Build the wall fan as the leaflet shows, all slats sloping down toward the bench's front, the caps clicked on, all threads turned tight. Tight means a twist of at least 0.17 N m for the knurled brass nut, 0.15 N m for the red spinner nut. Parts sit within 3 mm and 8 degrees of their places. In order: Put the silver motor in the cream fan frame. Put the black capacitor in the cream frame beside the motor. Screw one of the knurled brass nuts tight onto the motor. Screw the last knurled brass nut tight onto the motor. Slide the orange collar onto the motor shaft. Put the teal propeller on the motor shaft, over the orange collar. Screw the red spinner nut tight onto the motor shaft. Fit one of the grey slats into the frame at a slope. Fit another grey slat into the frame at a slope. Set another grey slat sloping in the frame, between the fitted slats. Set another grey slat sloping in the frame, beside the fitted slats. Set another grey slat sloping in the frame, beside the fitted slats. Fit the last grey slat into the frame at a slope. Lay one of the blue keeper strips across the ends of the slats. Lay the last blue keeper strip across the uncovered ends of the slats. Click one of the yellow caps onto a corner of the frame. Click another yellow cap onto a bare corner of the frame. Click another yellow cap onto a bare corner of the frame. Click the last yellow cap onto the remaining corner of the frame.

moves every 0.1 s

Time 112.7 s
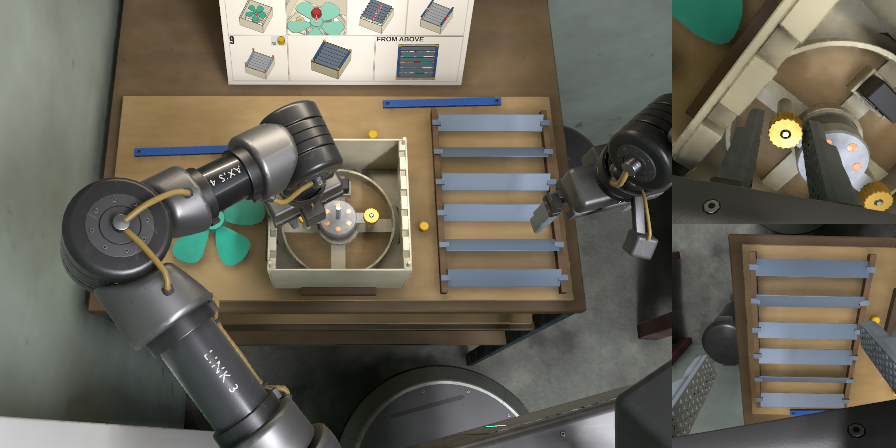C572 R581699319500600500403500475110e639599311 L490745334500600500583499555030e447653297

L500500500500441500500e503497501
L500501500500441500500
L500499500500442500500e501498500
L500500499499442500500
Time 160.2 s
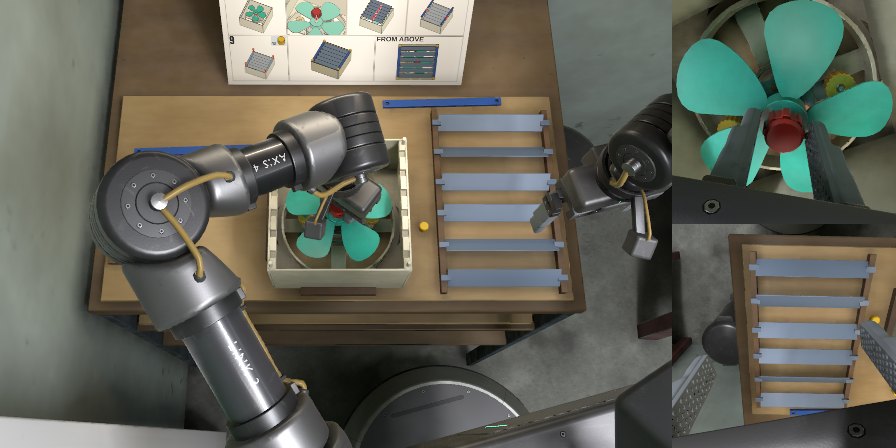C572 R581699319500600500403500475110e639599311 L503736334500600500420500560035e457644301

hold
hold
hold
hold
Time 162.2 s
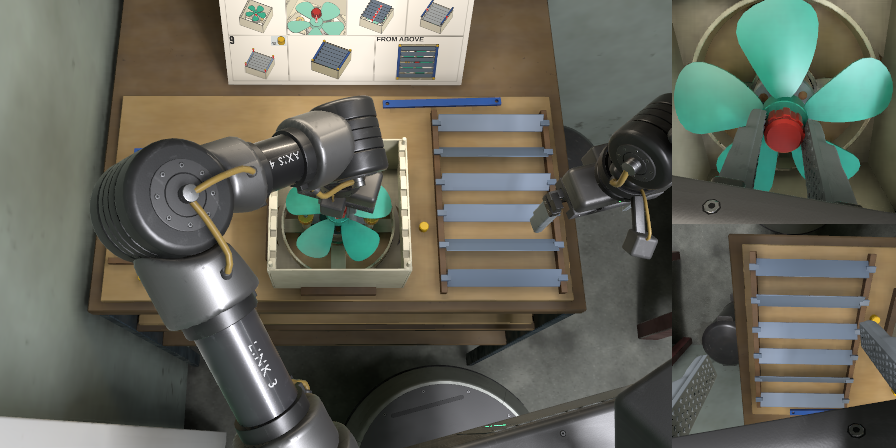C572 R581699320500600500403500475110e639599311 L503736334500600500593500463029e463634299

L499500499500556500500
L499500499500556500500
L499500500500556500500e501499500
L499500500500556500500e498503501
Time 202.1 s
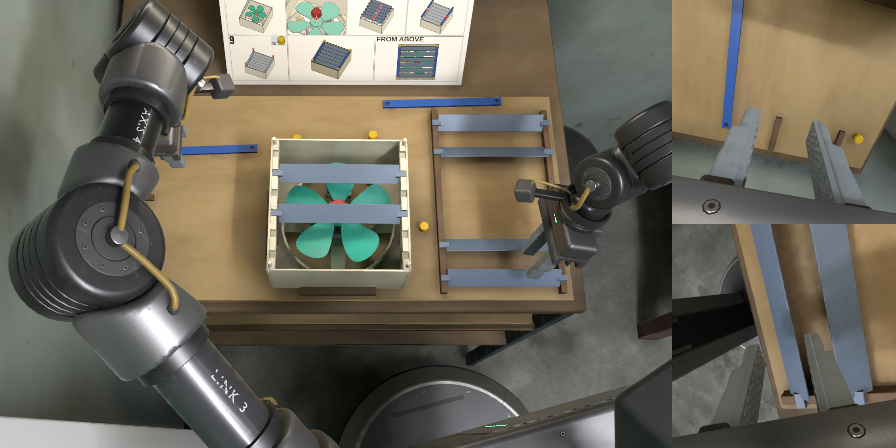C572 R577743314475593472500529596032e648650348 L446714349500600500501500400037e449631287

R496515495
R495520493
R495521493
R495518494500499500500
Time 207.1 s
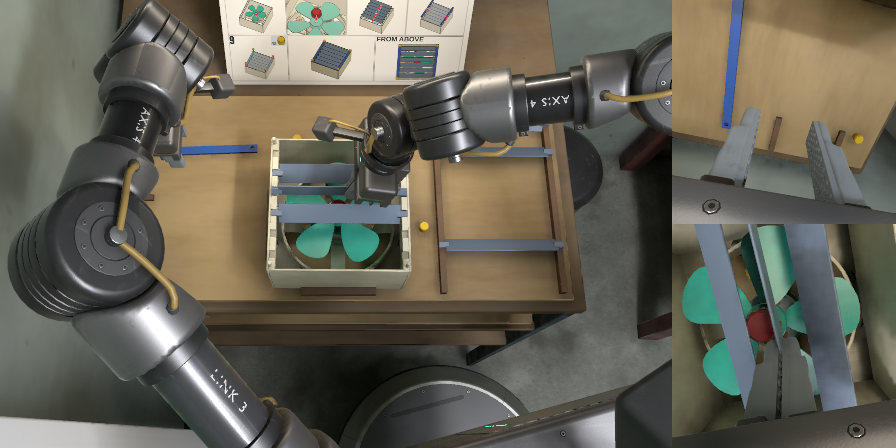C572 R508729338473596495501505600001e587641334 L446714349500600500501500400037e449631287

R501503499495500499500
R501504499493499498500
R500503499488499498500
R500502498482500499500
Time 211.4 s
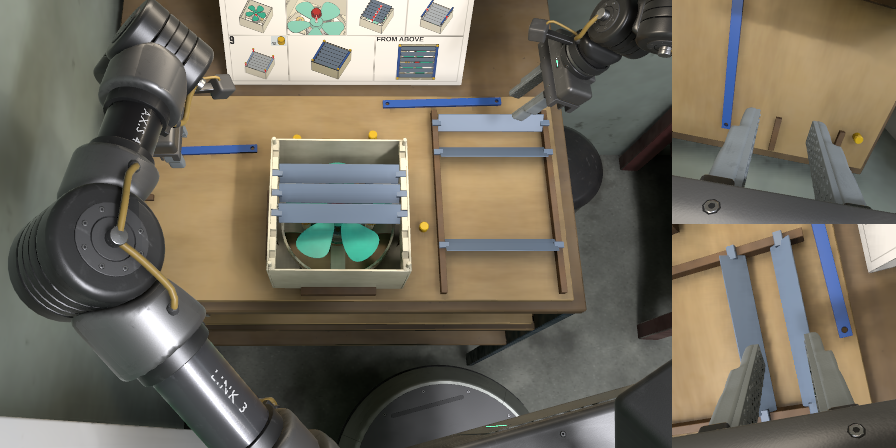C572 R577737379456589493500507600032e655651347 L446714349500600500501500400037e449631287

R512521506501500501500
R506510503
hold
hold
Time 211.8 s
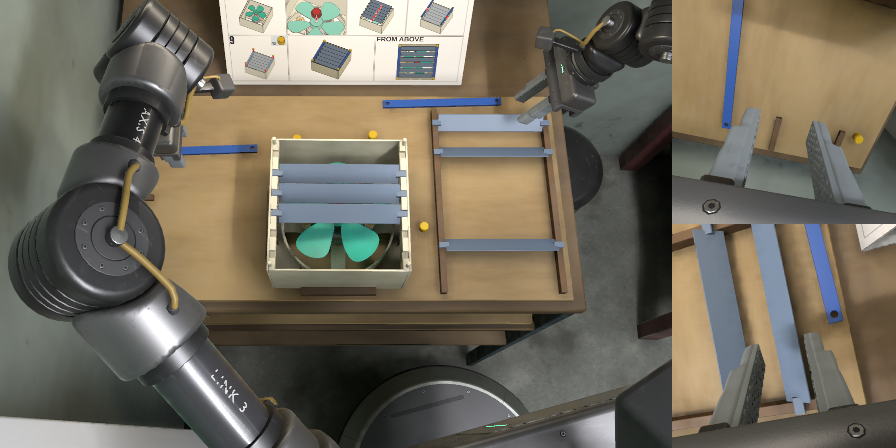C572 R580743381455589494500507600032e657655347 L446714349500600500501500400037e449631287

hold
R496507499
R493514498
R490520498
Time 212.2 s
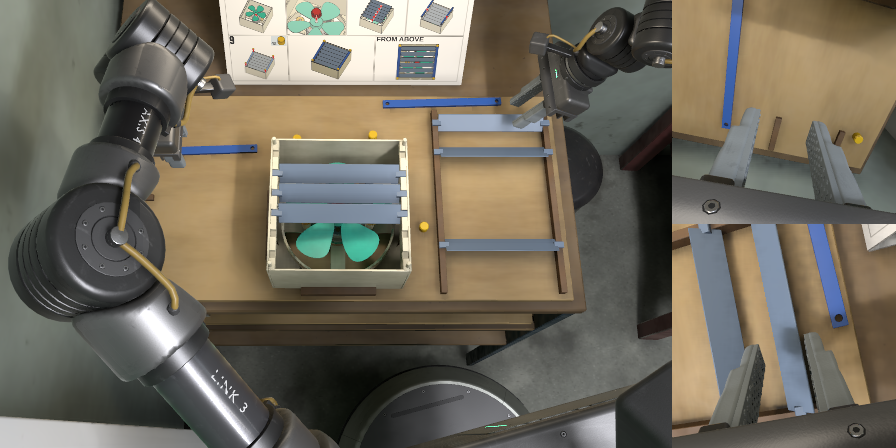C572 R578746380455589494500507600032e656657348 L446714349499600500501500400037e449631287

R490520499
R491518498
R493514498
R496508499
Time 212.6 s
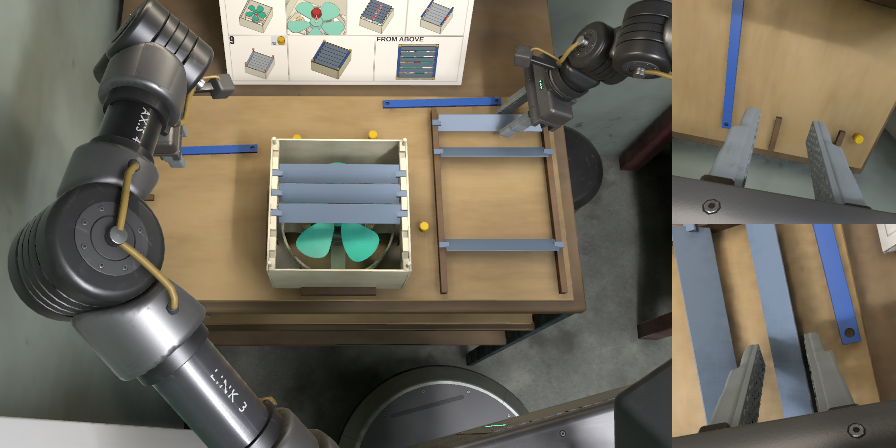C572 R575753380455589494500507600032e653662350 L446714349500600500501500400037e449631287

hold
hold
R500499499500500500468
hold
R500500500
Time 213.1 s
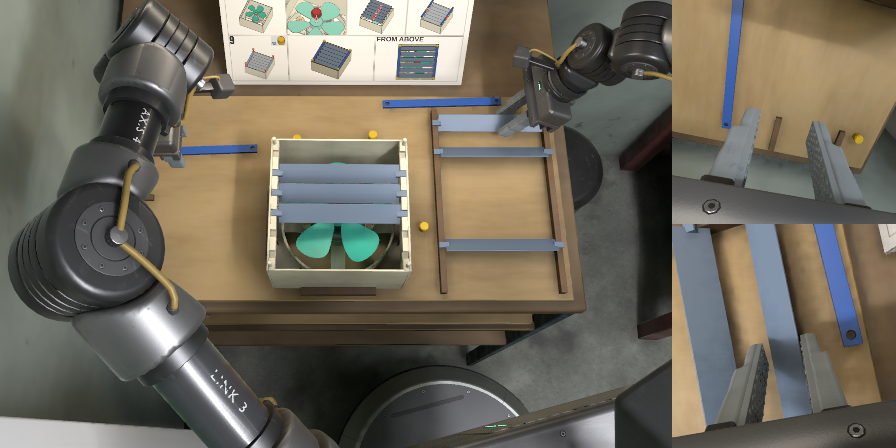C572 R574753380455589494500507600019e652662350 L446714349500600500501500400037e449631287

hold
hold
hold
hold
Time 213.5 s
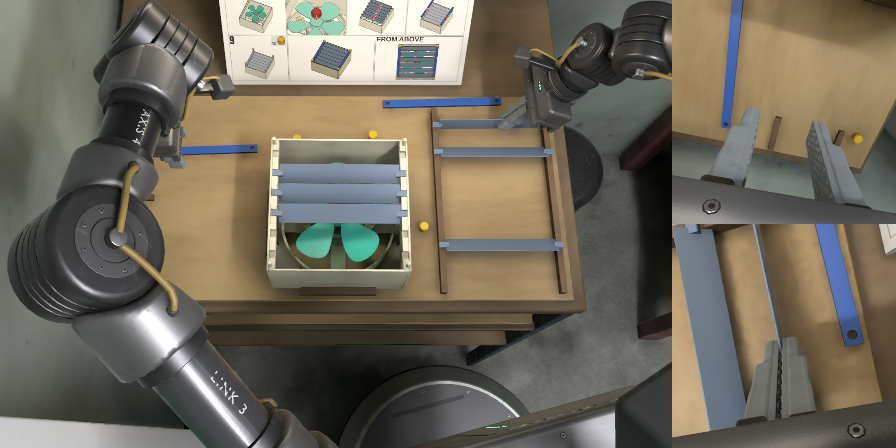C572 R574753379455589494500507600001e652662350 L446714349500600500501500400037e449631287

hold
R500492501
R500481501
R497464500
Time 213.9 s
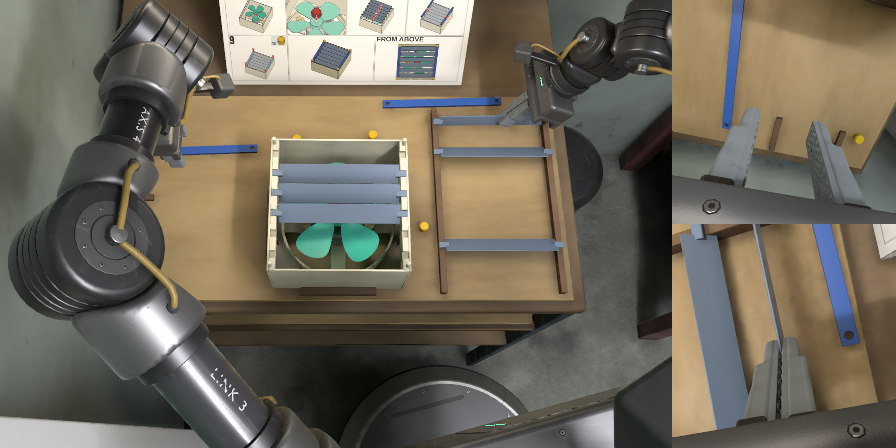C572 R574748380455589494500507600001e652660350 L446714350500600500501500400037e449631287

R493452497
R484451492
R474457488e486473495
R463468485500501501500e478479498
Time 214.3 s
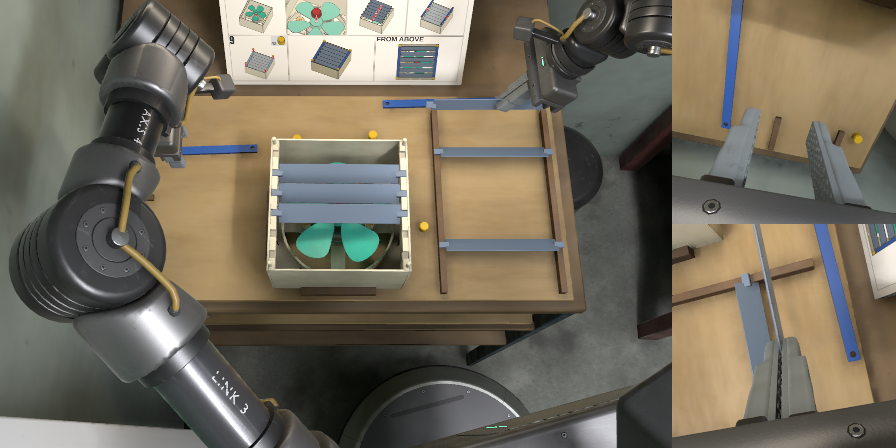C572 R567729376455589494500506600001e651649347 L446714349499600500501500400037e449631287

R456477482
R452484480
R451486480
R451487480
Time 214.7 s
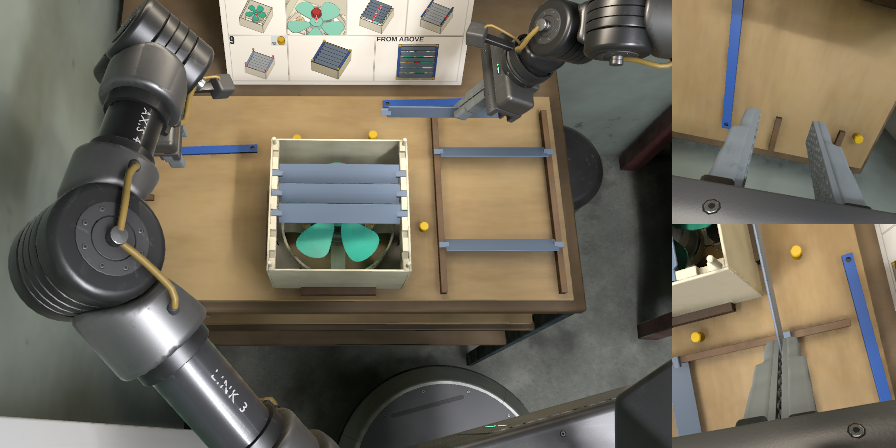C572 R547723368454589495501506600001e638644347 L446714349499600500501500400037e449631287

R451487480501500501500
R451488479
R452488480
R453488480500500501500
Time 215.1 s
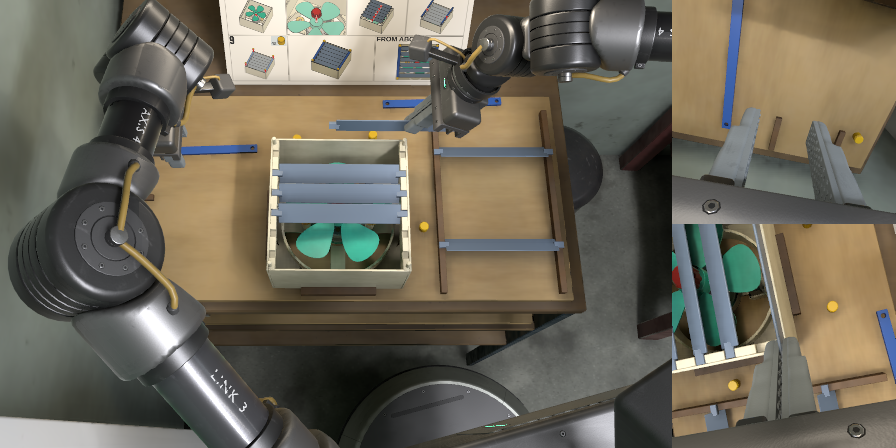C572 R527718360453588495501506600001e622642346 L446714349499600500501500400037e449631287

R456489481e462493491
R467496486
R480502492501500501500
R492503497
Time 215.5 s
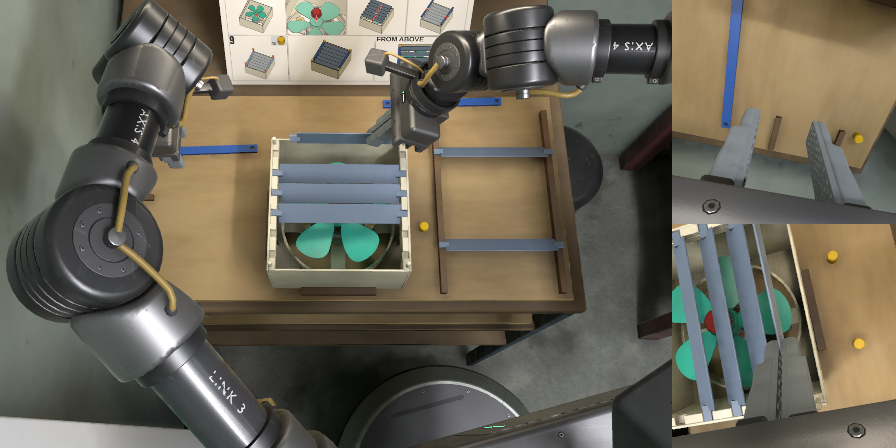C572 R515717355453588496501505600001e609641343 L446714349500600500501500400037e449631287

R499501499
hold
hold
hold
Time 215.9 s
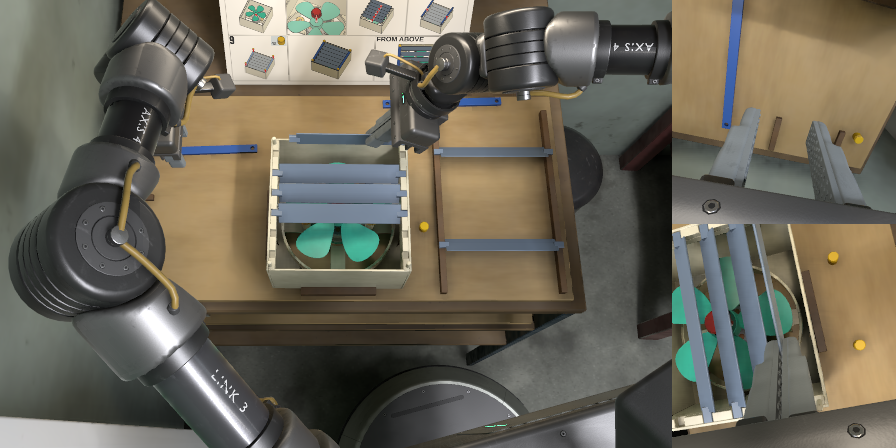C572 R515717354452588496501505600001e609641343 L446714349500600500501500400037e449631287

R489505500
R481510500
R481515500
R488515500
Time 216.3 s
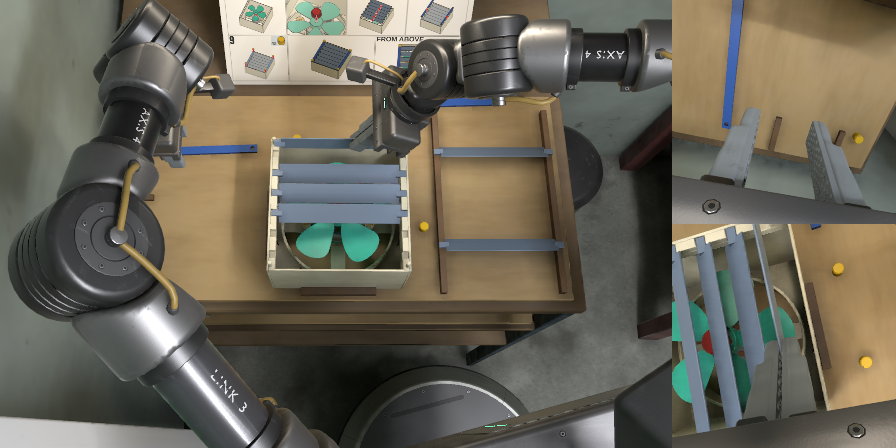C572 R509721354453588496501505600001e603644343 L446714349500600500501500400037e449631287

R495515500
R500514500
R501512500
R500510499
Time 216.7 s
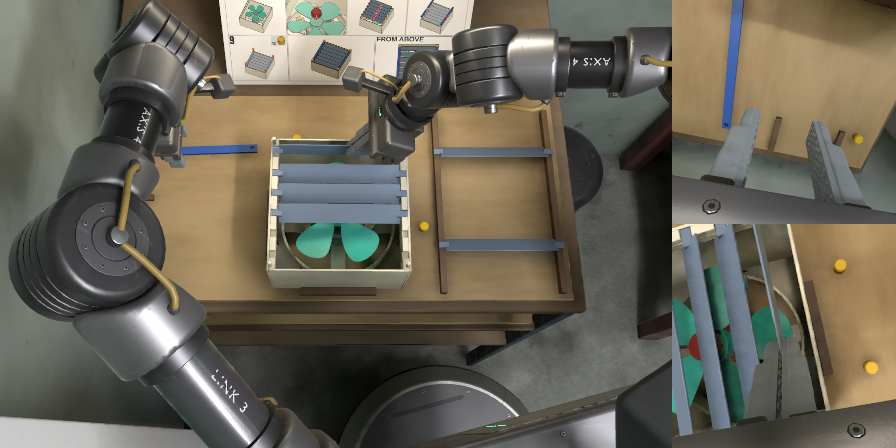C572 R508727354452588496501505600001e601648344 L446714349499600500501500400037e449631287

R500507499499500500500
R501504500498500500500
R502503500496500499500
R501504499493500498500
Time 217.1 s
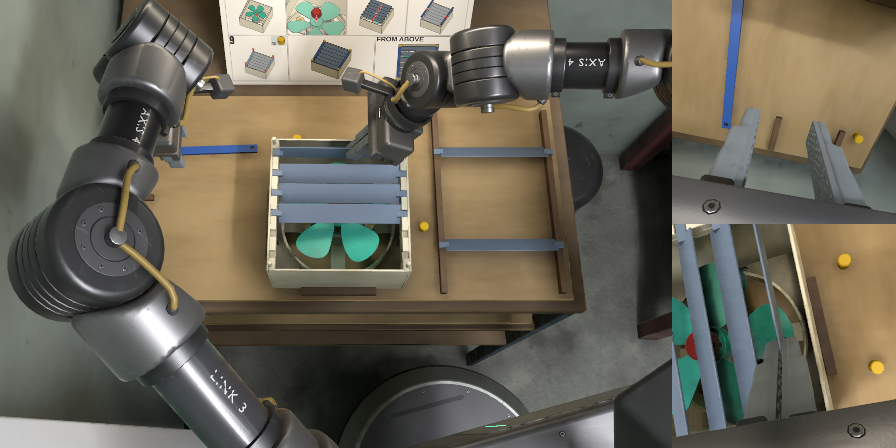C572 R509729354453588492501509600001e601650344 L446714349500600500501500400037e449631287

R500504498487500498500
R500502499482500499500
R500501499479500500500
R499501499481500501500
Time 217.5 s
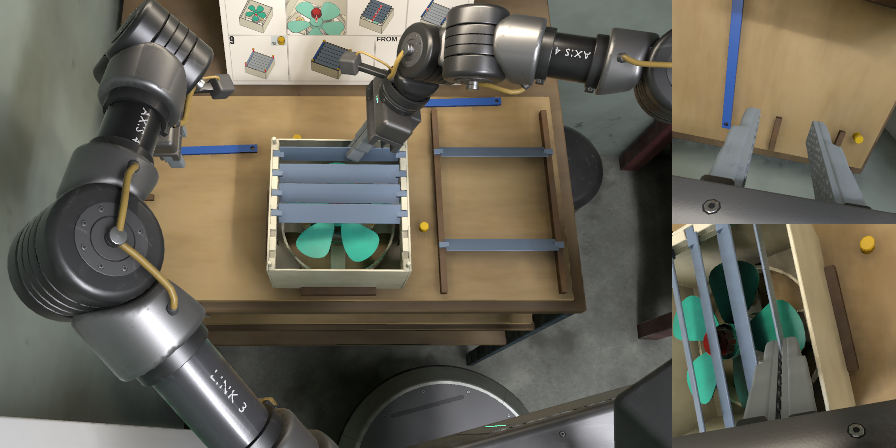C572 R509729354455585473501531595001e599656345 L446714349500600500501500400037e449631287

R499501500488500501500
hold
hold
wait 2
R500501500500500500511
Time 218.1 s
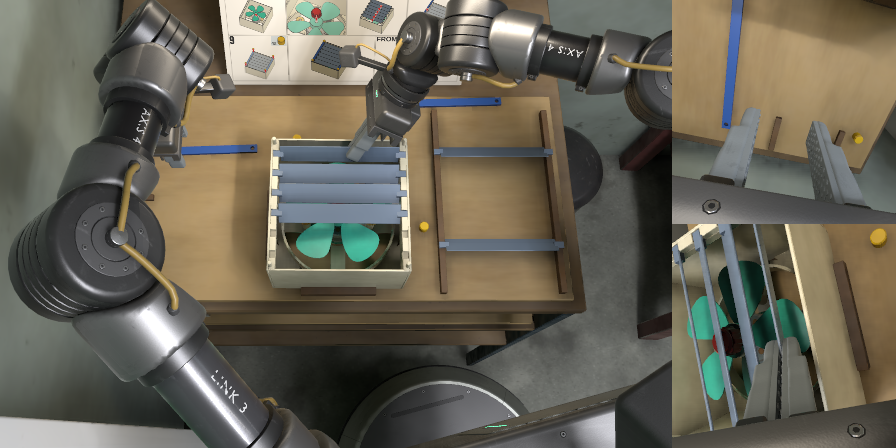C572 R508729354454581464501541591001e597659345 L446714349499600500501500400037e449631287

hold
hold
hold
hold
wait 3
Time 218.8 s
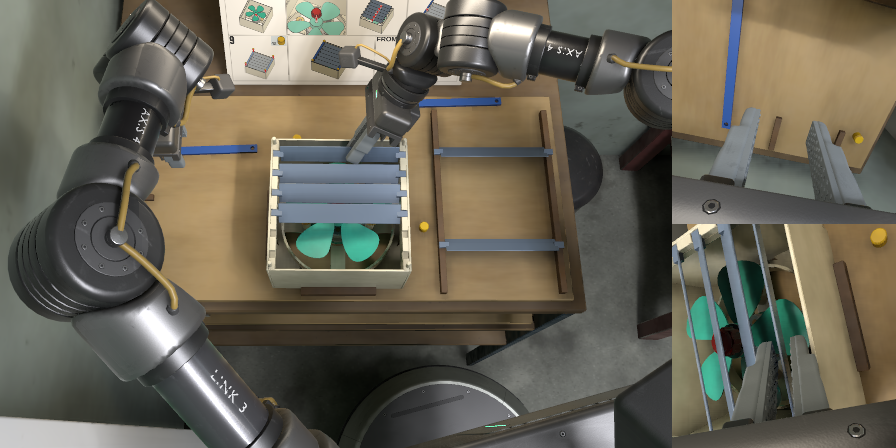C572 R508729354454581464501541591012e597659345 L446714349500600500501500400037e449631287

R500491506499500500500
R500485511500500500500
R500489511507500500500
R500499509514500500500
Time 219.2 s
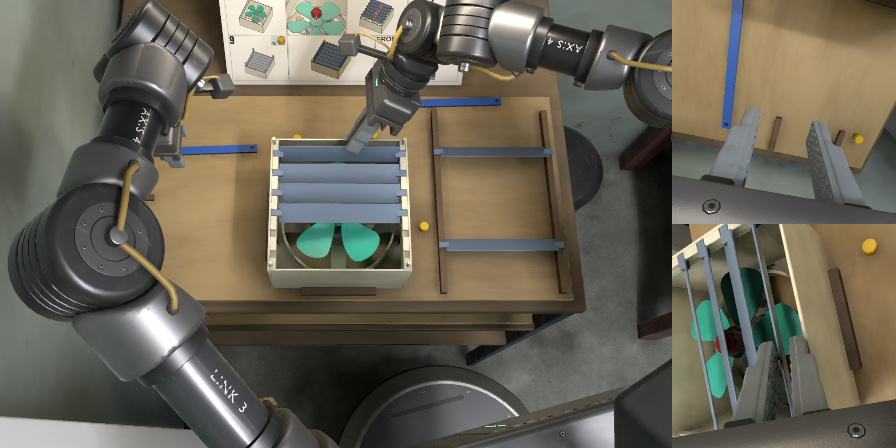C572 R508726357455582466501538592011e596656344 L446714349500600500501500400037e449631287

R501500509519500500500
R501496510519501500500
R502490507512500499500
R506482503506500497500
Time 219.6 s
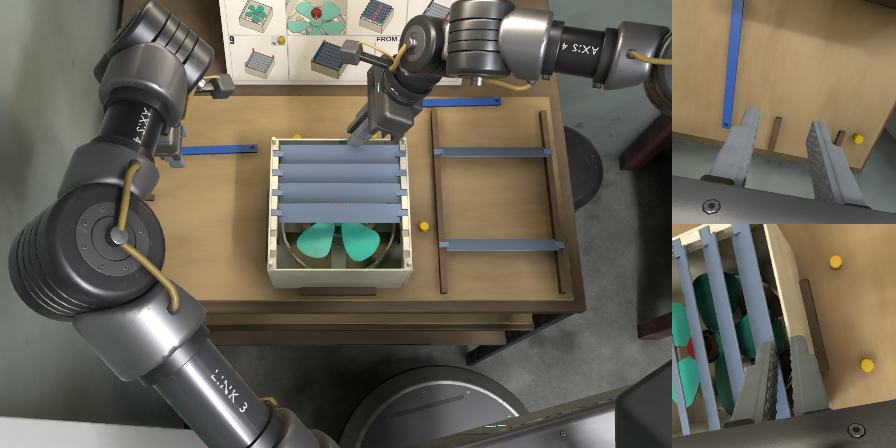C572 R509724360455588486501517599012e599650343 L446714350500600500501500400037e449631287

R520482501504500492500
R533487501504501486520
R541494504504501483500
R543499505505500482500
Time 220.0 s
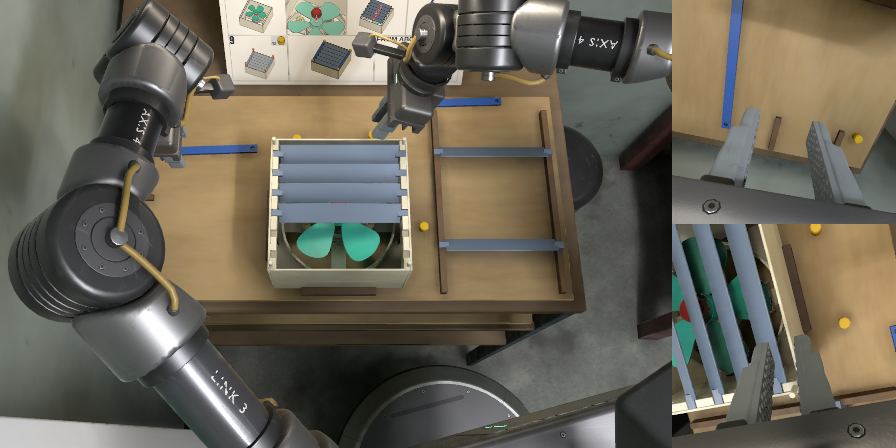C572 R520719361469595491504510599024e599640340 L446714349500600500501500400037e449631287

R544503505505499482500
R544505504505499482500
R545509504505499481500
R546515504505499481500
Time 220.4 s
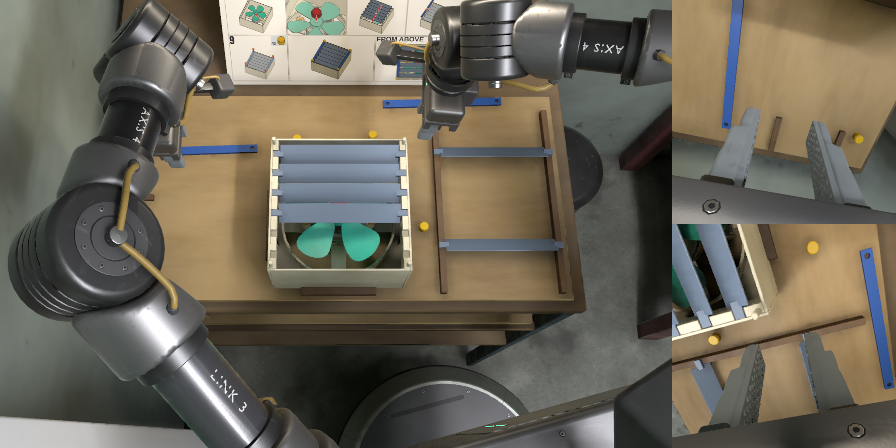C572 R538721363493600499505502600032e598633336 L446714349500600500501500400037e449631287

R545524504504498482500
R543532505504498484500
R538538505503498486500e495519508
R532538503503499488500e498527513
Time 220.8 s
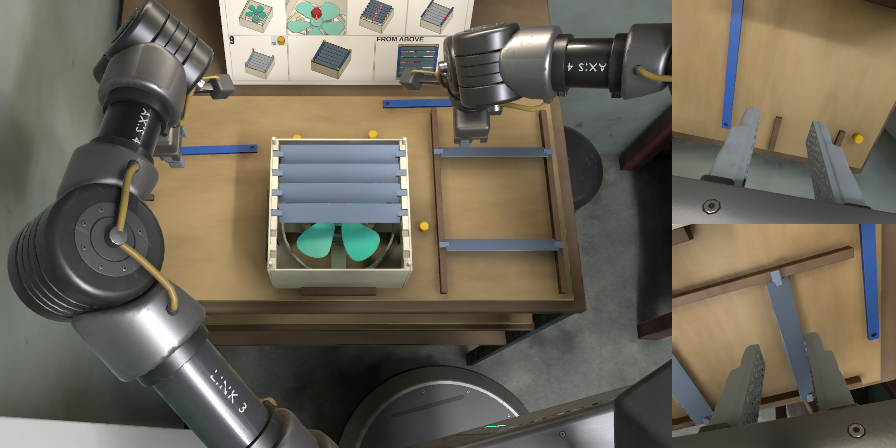C572 R555733365516599504502495600032e596636336 L446714349500600500501500400037e449631287

R524531502502499492500e500526513
R515521501501499495500e501518508
R507510500
hold
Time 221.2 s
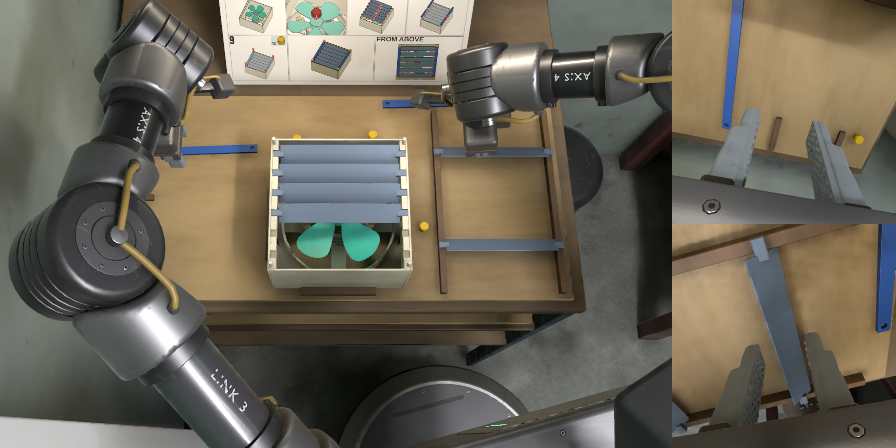C572 R562742366524597506500493600032e596644340 L446714349500600500501500400037e449631287

hold
hold
R501500500
R502505500
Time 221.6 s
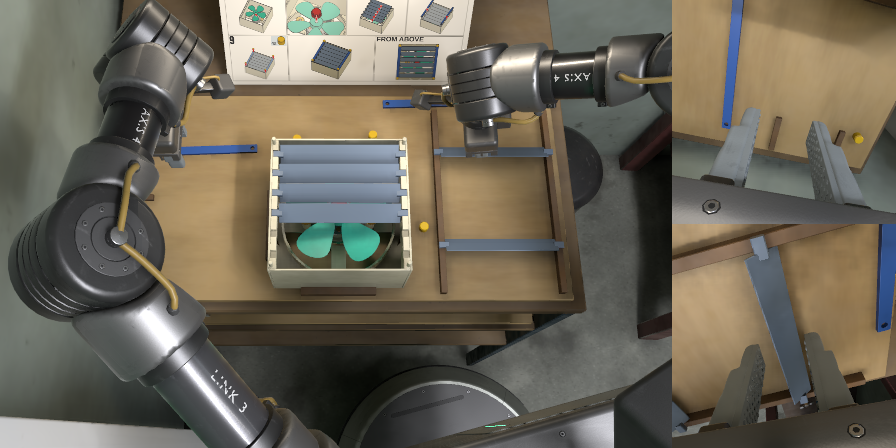C572 R562742366524597506500493600032e596644340 L446714349500600500501500400037e449631287

R504512500
R505518500
R506521501
R506520501
